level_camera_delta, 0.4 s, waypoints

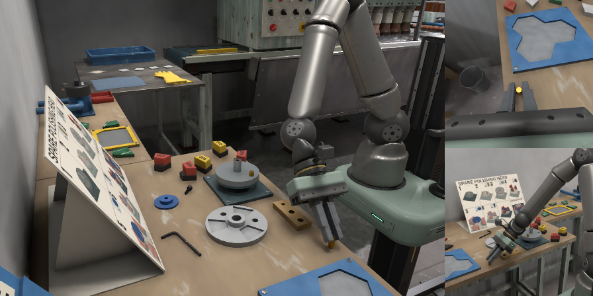R 219 440 563, 23 68 -69, -95 0 -32, 11. Base. Camera 471, 0 41 91, 100 -1 0

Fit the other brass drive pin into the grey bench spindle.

R500493501500500500489 B500500500
